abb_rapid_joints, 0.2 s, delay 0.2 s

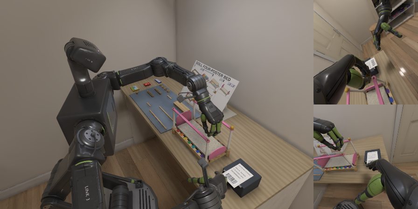R joints 53 78 -55 99 -58 55 -164, 448 -287 180, -25 71 -66, 97 18 -18, 96, tips 15 -12 123, 21 106 124, 4 106 125, -13 107 122, -28 104 102. L joints 99 10 -89 78 94 -55 7, 519 -117 241, 2 -3 -100, -46 88 -4, 7, tips 16 -33 124, 24 -54 125, 6 -57 125, -10 -41 62, -21 -40 56. Torso joints 349. Base. Camera 271 -718 839, 4 82 -57, 99 -10 -7
T_ROB_R: MoveAbsJ [53.4,78.4,-54.9,99.1,-57.5,55.1,-164.3], vmax, fine, tool0;
T_ROB_R: g_MoveTo 96.0;
T_ROB_R: Set_thumb [15.0,-12.0,123.1];
T_ROB_R: Set_index [21.1,105.6,124.2];
T_ROB_R: Set_middle [4.0,106.3,125.3];
T_ROB_R: Set_ring [-12.5,106.7,121.6];
T_ROB_R: Set_little [-28.1,104.4,102.2];
T_ROB_L: MoveAbsJ [99.0,10.1,-88.8,78.0,93.5,-55.4,7.2], vmax, fine, tool0;
T_ROB_L: g_MoveTo 7.1;
T_ROB_L: Set_thumb [16.1,-33.3,123.9];
T_ROB_L: Set_index [24.0,-53.7,124.7];
T_ROB_L: Set_middle [6.5,-57.1,125.0];
T_ROB_L: Set_ring [-10.0,-41.0,62.5];
T_ROB_L: Set_little [-21.5,-39.6,56.4];
Set_torso [349.3];
Set_base [0.0,0.0,0.0];

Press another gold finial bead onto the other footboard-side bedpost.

T_ROB_L: MoveAbsJ [98.1,10.0,-89.8,79.0,91.8,-54.5,8.4], vmax, fine, tool0;
T_ROB_L: g_MoveTo 3.8;
T_ROB_L: Set_thumb [16.2,-35.7,123.2];
T_ROB_L: Set_index [23.8,-53.4,124.6];
T_ROB_L: Set_middle [6.6,-56.3,124.5];
T_ROB_L: Set_ring [-10.1,-41.2,62.4];
T_ROB_L: Set_little [-21.2,-39.6,56.3];
Set_base [0.0,-0.1,0.0];
